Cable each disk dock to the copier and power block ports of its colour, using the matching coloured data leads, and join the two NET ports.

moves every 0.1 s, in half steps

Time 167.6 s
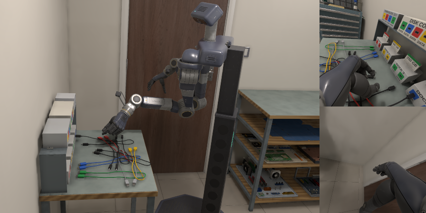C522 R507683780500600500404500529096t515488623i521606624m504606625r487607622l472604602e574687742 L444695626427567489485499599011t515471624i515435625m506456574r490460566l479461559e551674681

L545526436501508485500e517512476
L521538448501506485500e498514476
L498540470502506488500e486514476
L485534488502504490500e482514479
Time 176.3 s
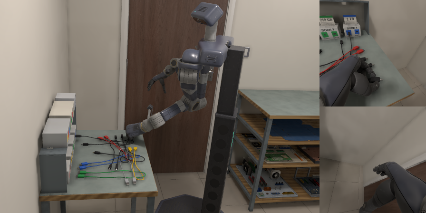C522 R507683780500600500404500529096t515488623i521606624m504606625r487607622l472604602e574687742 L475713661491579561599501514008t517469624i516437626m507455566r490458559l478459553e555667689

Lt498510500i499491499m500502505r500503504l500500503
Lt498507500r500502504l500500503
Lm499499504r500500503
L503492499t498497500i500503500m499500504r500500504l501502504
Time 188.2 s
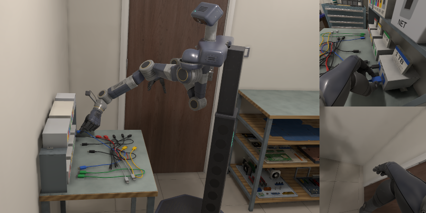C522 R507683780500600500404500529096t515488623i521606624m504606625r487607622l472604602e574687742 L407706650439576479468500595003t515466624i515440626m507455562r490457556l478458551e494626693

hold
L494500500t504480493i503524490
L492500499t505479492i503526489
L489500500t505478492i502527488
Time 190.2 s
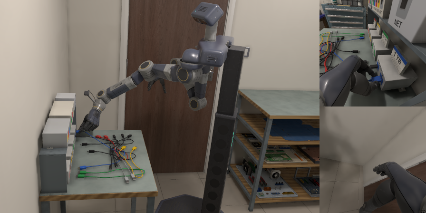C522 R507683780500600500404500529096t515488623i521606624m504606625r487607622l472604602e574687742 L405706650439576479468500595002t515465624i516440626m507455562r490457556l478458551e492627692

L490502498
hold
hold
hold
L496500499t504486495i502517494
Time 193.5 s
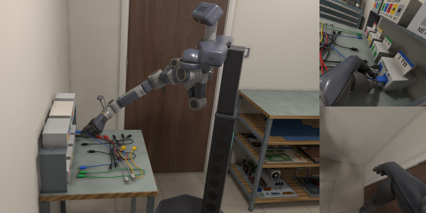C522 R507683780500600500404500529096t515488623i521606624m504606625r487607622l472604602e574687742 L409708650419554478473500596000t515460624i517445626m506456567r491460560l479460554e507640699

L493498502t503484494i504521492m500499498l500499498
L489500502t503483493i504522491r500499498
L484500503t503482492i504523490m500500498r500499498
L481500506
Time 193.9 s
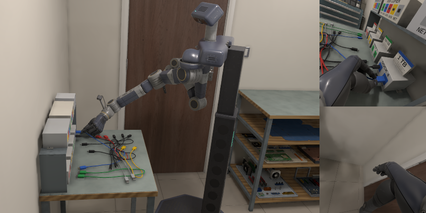C522 R507683780500600500404500529096t515488623i521606624m504606625r487607622l472604602e574687742 L409707650419554477473500596000t514460624i516445626m506455564r490458557l479459552e506640698

L480502508
L479500505t503482493r500499499l500499499
hold
R496500499
hold
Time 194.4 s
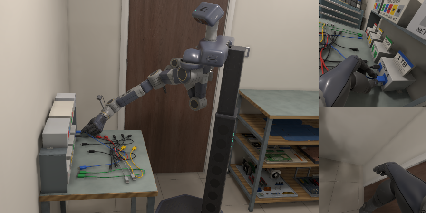C522 R507683780500600500404500529096t515488623i521606624m504606625r487607622l472604602e574687742 L409707650419554476472500596000t514459623i517445627m506455563r490457556l478458551e505640698

L479502505
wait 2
L489500502t503485494i503521491
L502496501t502496498i501509496m500501504r500500503l501502502
L516490504t501508500i499495498m500501509r500502508l501502506
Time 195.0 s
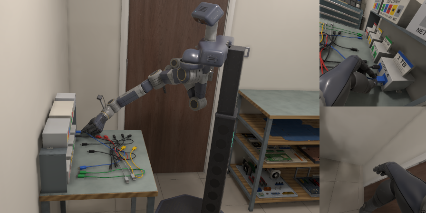C522 R507683780500600500404500529096t515488623i521606624m504606625r487607622l472604602e574687742 L409707650419554477473500596000t514459623i516445626m506456564r490457556l478458551e507640699

L530478507t501512501i499490499m500501506r500501506l501502507
L550464503501504496500t500513501i498489499m500500503r500501503l500501505
L566456494503504492500t500508501m500500502r500500502l500501503
L572454478502506490500t500502500i499497500
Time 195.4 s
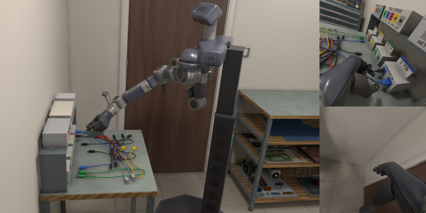C522 R506683780500600500404500529096t515488623i521606624m504606625r487607622l472604602e574687742 L416702651420556480475500597010t515471624i515436625m506457571r490459563l479460558e515632706

L571456458502506488500i500500501m500500502r500500502e532436529
L564470436502506488500m500500502r500500502e512448515
L555484420502506488500
L548494411502504488500r500501501
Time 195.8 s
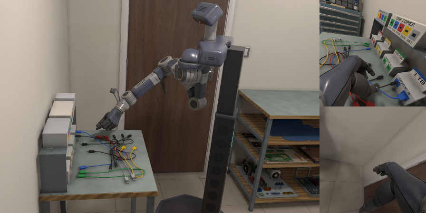C522 R507683780500600500404500529096t515488623i521606624m504606625r487607622l472604602e574687742 L433694639424564486481500598011t515471624i515434626m506457574r490459566l479461559e519621710

L543502407502504488500
L536508407502506488500
L529514410502506488500
L514528426502506488500
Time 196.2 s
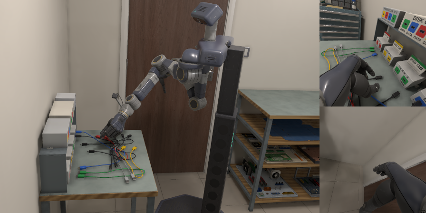C522 R507683780500600500404500529096t515488623i521606624m504606625r487607622l472604602e574687742 L440695621429570489485499599011t515471624i515434626m506457574r490460566l479461559e508620705

L497538445502506490500
L486536469499504491500
L483528487500504494500
L490514498501502496500
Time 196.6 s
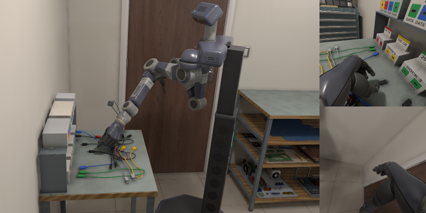C522 R506683780500600500404500529096t515488623i521606624m504606625r487607622l472604602e574687742 L438704611435576493489500599011t515471624i515434626m506457574r490460566l479461559e499625699

hold
hold
hold
L488508498498502499500t500501500i500502499
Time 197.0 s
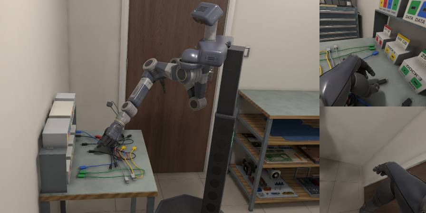C522 R507683780500600500404500529096t515488623i521606624m504606625r487607622l472604602e574687742 L438704611436576493489499599011t515471624i515434626m506457574r490460566l479461559e499624698

L474518495t501495499i501507498
L473526492t500498500i500502500
L478532496t501494499i501506499m500500499r500500499
L491530497t501488497i502511497m500500497r500500497l500500498
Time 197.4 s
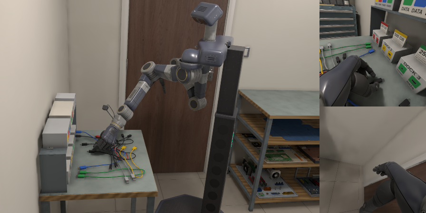C522 R506683780500600500404500529096t515488623i521606624m504606625r487607622l472604602e574687742 L432710610436576493490500600006t515468624i516438625m506457574r490460566l479461559e496629695

L498522499t500501501i500498501m500500501r499500500l500500501
L502512501r500500501l500500501
Lt498506502i498492502
Li499497500
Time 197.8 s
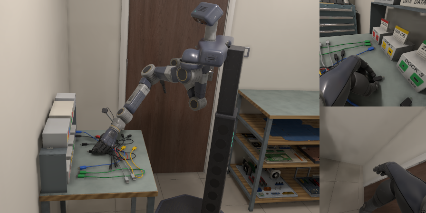C522 R507683780500600500404500529096t515488623i521606624m504606625r487607622l472604602e574687742 L432713610436576493490500599005t516467624i516437626m506457575r490460566l479461560e497632694

hold
Lt499497500i500504500
L500502500t499495500
Li500506500
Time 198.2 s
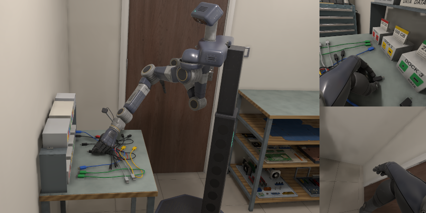C522 R507683780500600500404500529096t515488623i521606624m504606625r487607622l472604602e574687742 L432713610436576493490500600004t516467625i515439626m506457575r490460566l479461560e497632694

Lt499494500i501506500
Lt499498499i500502499
Lt499494498i501506498m500500499l500500499
Lt500490496i502509496m500500497r500500497l500500497
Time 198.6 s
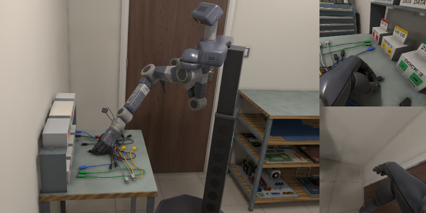C522 R507683780500600500404500529096t515488623i521606624m504606625r487607622l472604602e574687742 L432713610436576494490500600001t516465625i516441626m506457575r490460566l479461560e497632694

Lt500488496i502510496l501500497
Lm500500497r500500497
Li501509497m500500497r500500497l501499497
Lm500500497
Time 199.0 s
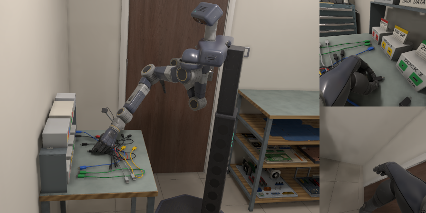C522 R507683780500600500404500529096t515488623i521606624m504606625r487607622l472604602e574687742 L432713611436576494490500600000t516465624i516442625m506456571r490460563l479461557e497632694

Lm500500497r500500497
Lm500500497r500500497l500500498
L501500496t500487496i502512496m500500497l500500498
L503490497t501480493i503518493m500500497r499499498
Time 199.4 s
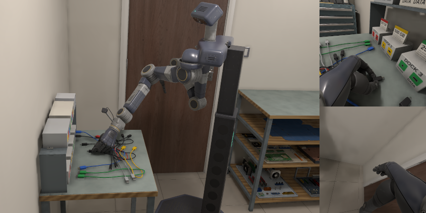C522 R507683780500600500404500529096t515488623i521606624m504606625r487607622l472604602e574687742 L432713610436576494490500600000t516464624i516442625m507456567r491460559l479460553e497632694

L505478498500496500500t502478492i504520492m500500497l500499498
L492468499500490500500t501485495i502514495m500500497r500499498
L475464497500486500500t501491497i500509497r500499498
L455476494500484500500i497510496m500499498r500499499l500499499
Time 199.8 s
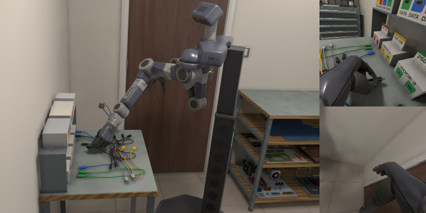C522 R507683780500600500404500529096t515488623i521606624m504606625r487607622l472604602e574687742 L428706610437576488482500598000t514463624i516441626m507456564r490459557l479459551e493624693

L441492491500484500500t503491497r500498499
L448500490499488502500i501510497
L466500494499494502500
L484498496
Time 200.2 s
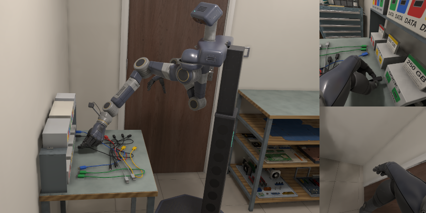C522 R506683780500600500404500529096t515488623i521606624m504606625r487607622l472604602e574687742 L419707608437576483475500597000t515464624i516441626m507455563r490457556l478458551e487621687

hold
hold
hold
hold
hold
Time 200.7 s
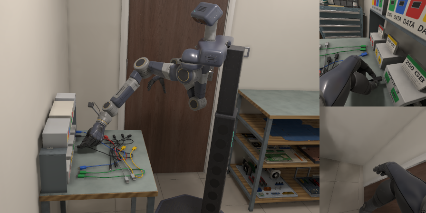C522 R506683780500600500404500529096t515488623i521606624m504606625r487607622l472604602e574687742 L418706608437576483475500597000t516464624i516441626m507455563r490457556l478458551e486621687

L496500500500498500500
L491502501t502491498
L492502499503498499500
L494500498
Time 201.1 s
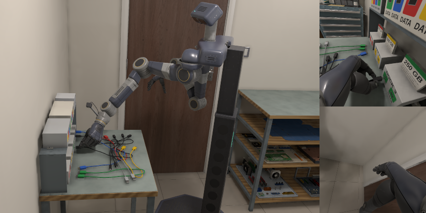C522 R506683780500600500404500529096t515488623i521606624m504606625r487607622l472604602e574687742 L416707608438577483473500596000t516464625i516442626m507455563r490457556l478458551e485621685

L494496498t502491497i501509497
hold
L498498499i501510497
L496502500t502492497i501509497
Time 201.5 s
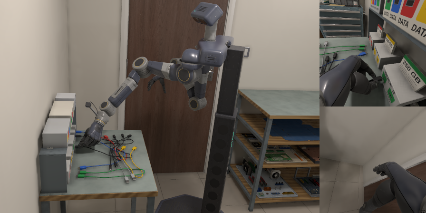C522 R507683780500600500404500529096t515488623i521606624m504606625r487607622l472604602e574687742 L416706608438577483473500596000t516464624i516441626m507455563r490457556l478458551e484620684

L494502500t502491497i501510496
L494500500t502489497i502512496
L494498500t503487496i502513495
Lt503485495i502515494
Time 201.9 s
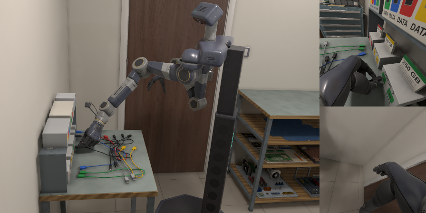C522 R507683780500600500404500529096t515488623i521606624m504606625r487607622l472604602e574687742 L415707608438577483473500596000t515463624i516442625m507455563r490457556l478458551e484621684

Lt504484494i503517493
Lt504482494i503518493
Lt504479492i504522491r499500500
L494500500t506469485i507531484
L492500499t506468484i507533483
